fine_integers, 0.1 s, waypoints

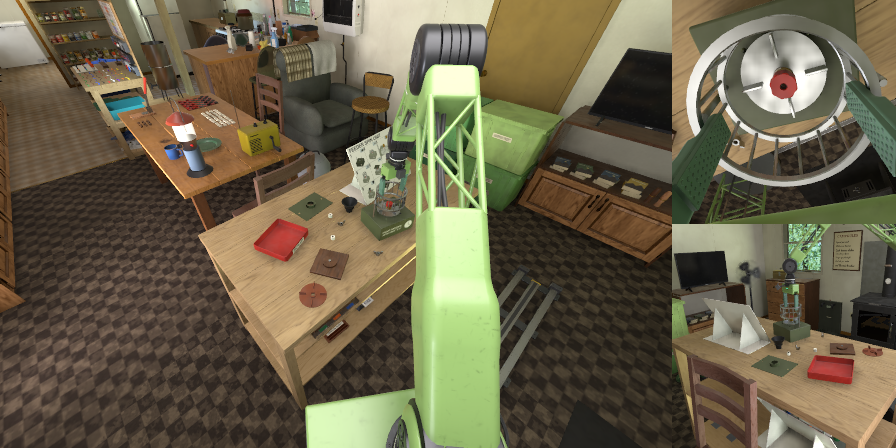R 930 -186 195, 0 0 -100, 34 -94 0, 98. Base. Head -8 43. Camera 22 183 892, 72 -10 -68, -14 -99 0
92963,-18575,19483,-30908,-5438,-49,9816,0,0,0,-1396,7517

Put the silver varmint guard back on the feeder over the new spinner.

93011,-18569,17001,-30897,-5329,33,10080,-2,30,0,-1417,7514
